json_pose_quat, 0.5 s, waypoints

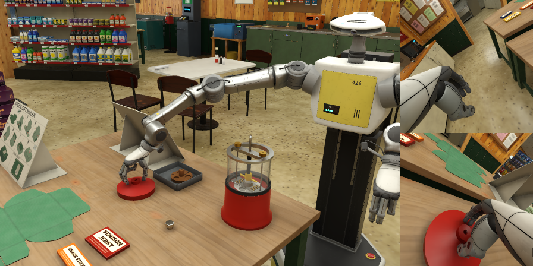R 741 -639 53, 0 -1 -100, 84 -54 0, 55, tips 13 15 134, 26 87 136, 7 86 135, -11 43 71. L 600 274 204, 0 0 -100, -99 -17 0, 30, tips 15 -27 134, 25 -73 135, 7 -74 135, -11 -44 71. Base. Camera 1569 411 794, -72 -59 -37, -64 77 0
{"right": {"position": [0.741, -0.639, 0.053], "rotation": [0.002, 0.877, 0.480, -0.002], "gripper": 0.055, "thumb": [0.013, 0.015, 0.134], "index": [0.026, 0.087, 0.136], "middle": [0.007, 0.086, 0.135], "ring": [-0.011, 0.043, 0.071]}, "left": {"position": [0.600, 0.274, 0.204], "rotation": [0.002, -0.764, 0.645, 0.001], "gripper": 0.030, "thumb": [0.015, -0.027, 0.134], "index": [0.025, -0.073, 0.135], "middle": [0.007, -0.074, 0.135], "ring": [-0.011, -0.044, 0.071]}, "base": [0.000, 0.000, 0.000]}

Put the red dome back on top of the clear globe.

{"right": {"rotation": [0.003, 0.877, 0.480, -0.002], "gripper": 0.042, "thumb": [0.014, 0.020, 0.134], "index": [0.026, 0.078, 0.136], "middle": [0.007, 0.078, 0.135], "ring": [-0.011, 0.043, 0.072]}, "left": {"position": [0.600, 0.275, 0.204], "rotation": [0.003, -0.765, 0.644, -0.001], "index": [0.026, -0.072, 0.135]}}
